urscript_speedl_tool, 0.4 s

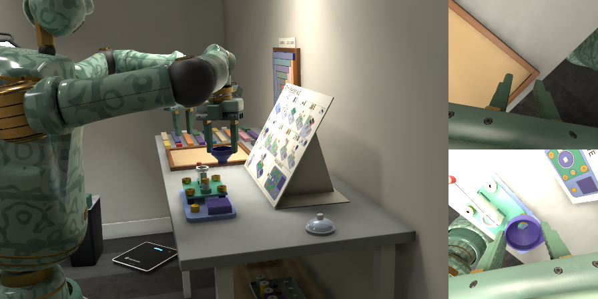R -19 267 1184, 1 100 -1, 94 -1 -34, 54. L -145 284 1534, 1 100 0, -80 1 -61, 34. Base. Camera 414, -1 22 97, 100 5 0

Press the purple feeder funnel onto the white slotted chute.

speedl(in_tool([0.038, -0.138, -0.005, 0.00, 0.01, 0.04]), a=5) # right
rq_move(152) # right
speedl(in_tool([0.000, 0.000, 0.000, 0.00, 0.00, 0.00]), a=5) # left
rq_move(177) # left
set_base([0.000, 0.000, 0.000])
